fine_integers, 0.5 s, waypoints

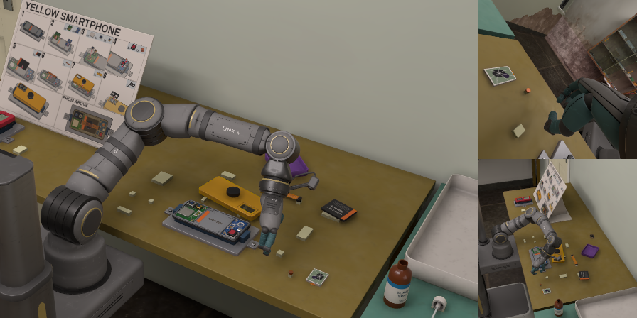R 233 -381 47, -6 0 -100, -96 -26 6, 12, tips 14 22 91, 14 57 92, 6 36 62. Base. Camera -825 -854 991, 75 40 -53, 50 -87 6
23290,-38110,4666,24624,-18897,-722,1178,1411,2228,9057,1418,5697,9185,565,3635,6188,0,0,0

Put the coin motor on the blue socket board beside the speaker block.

23046,-43812,2916,26248,-16979,32,1166,1402,2258,9043,1379,5685,9184,567,3618,6163,1,0,0
